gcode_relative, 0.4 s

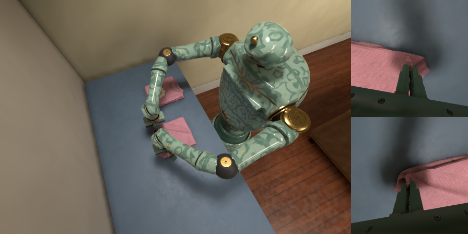R 564 -96 70, -1 0 -100, -100 2 1, 4. L 565 66 68, -3 1 -100, 100 -2 -3, 5. Base. Camera 598 325 971, -16 -43 -89, -92 39 -2

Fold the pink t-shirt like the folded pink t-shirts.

T1 G91 G1 X12.8 Y-0.3 Z-25.0 A0.2 B4.4 C0.0 S0.0
T2 G91 G1 X12.6 Y-0.3 Z-25.6 A0.0 B4.1 C0.0 S6.1
